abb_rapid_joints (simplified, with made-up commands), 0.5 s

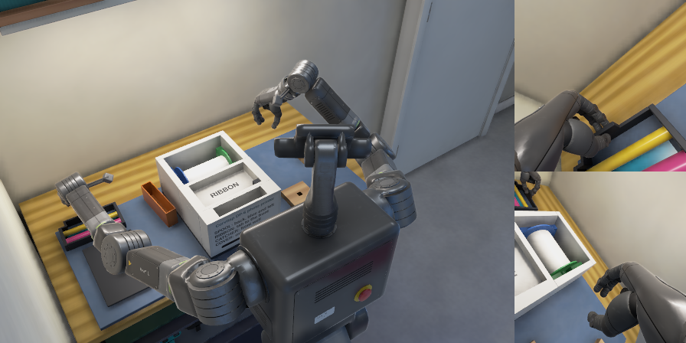R joints 62 36 -28 98 56 -96 9, 545 -223 277, 3 -1 -100, 90 43 2, 32, tips 15 23 124, 24 71 126, 7 70 126, -10 40 66, -22 39 60. L joints 65 19 -20 28 33 -53 -11, 715 351 61, 3 0 -100, -100 3 -3, 7, tips 15 -34 125, 24 -55 126, 6 -57 126, -10 -40 66, -21 -39 59. Torso joints 328. Base. Camera -500 436 1222, 63 -37 -68, -52 -85 -1
T_ROB_R: MoveAbsJ [61.8,35.6,-27.9,97.5,55.7,-95.9,8.8], v10, fine, tool0;
T_ROB_R: g_MoveTo 32.0;
T_ROB_R: Set_thumb [15.0,23.4,124.0];
T_ROB_R: Set_index [23.7,70.8,125.7];
T_ROB_R: Set_middle [6.8,70.1,125.8];
T_ROB_R: Set_ring [-10.2,40.0,65.9];
T_ROB_R: Set_little [-21.6,38.8,59.7];
T_ROB_L: MoveAbsJ [65.1,18.8,-20.3,28.4,33.4,-52.6,-11.2], v10, fine, tool0;
T_ROB_L: g_MoveTo 7.0;
T_ROB_L: Set_thumb [15.4,-34.0,124.8];
T_ROB_L: Set_index [23.7,-55.4,126.1];
T_ROB_L: Set_middle [6.3,-56.6,125.5];
T_ROB_L: Set_ring [-9.9,-40.0,66.0];
T_ROB_L: Set_little [-21.2,-39.0,59.4];
Set_torso [327.7];
Set_base [0.0,0.0,0.0];

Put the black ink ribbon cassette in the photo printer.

T_ROB_R: g_MoveTo 32.1;
T_ROB_R: Set_thumb [15.0,23.5,124.0];
T_ROB_R: Set_index [23.6,70.9,125.7];
T_ROB_R: Set_middle [6.8,70.2,125.7];
T_ROB_R: Set_ring [-10.3,40.0,65.8];
T_ROB_R: Set_little [-21.4,38.8,59.7];
T_ROB_L: MoveAbsJ [65.1,18.8,-20.3,28.3,33.4,-52.6,-11.3], v10, fine, tool0;
T_ROB_L: g_MoveTo 0.0;
T_ROB_L: Set_thumb [16.7,-54.7,117.2];
T_ROB_L: Set_index [21.6,-43.7,122.4];
T_ROB_L: Set_middle [5.5,-47.6,121.7];
T_ROB_L: Set_ring [-9.9,-40.0,63.0];
T_ROB_L: Set_little [-20.7,-39.0,56.9];
